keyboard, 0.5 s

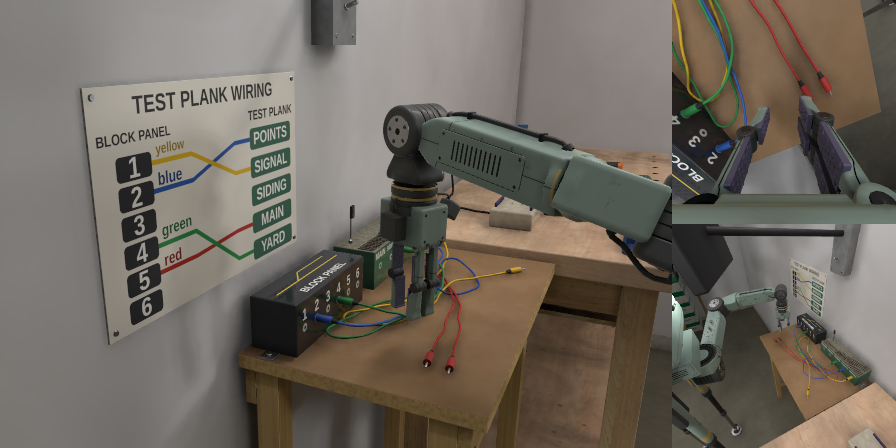R 107 357 824, -1 100 0, 59 0 -81, 34. Base. Camera 1304, 0 28 96, 100 0 0

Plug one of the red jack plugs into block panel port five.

> d33 f10 s9 q19
